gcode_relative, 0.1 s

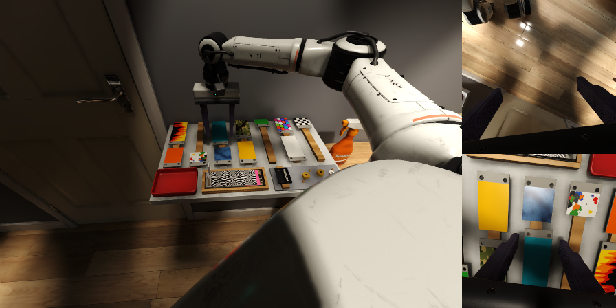R 533 -342 60, -1 0 -100, 63 77 0, 68. L 406 245 255, 0 0 -100, 0 100 0, 128. Base. Head -40 46. Camera 132 -52 460, 53 -45 -72, -65 -76 0

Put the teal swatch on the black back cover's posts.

T1 G91 G1 X0.5 Y-0.7 Z-1.0 A0.0 B0.0 C0.2 S68.4
